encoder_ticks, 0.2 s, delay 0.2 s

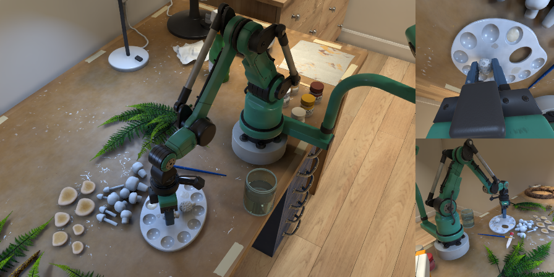R joints 9 31 140 0 89 36, 328 -55 43, 1 0 -100, -71 -71 -1, 24. Camera 702 283 774, -60 -38 -71, -53 85 0
2156,2398,3642,2048,3066,2453,24

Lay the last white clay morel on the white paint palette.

2156,2439,3686,2050,3068,2455,22
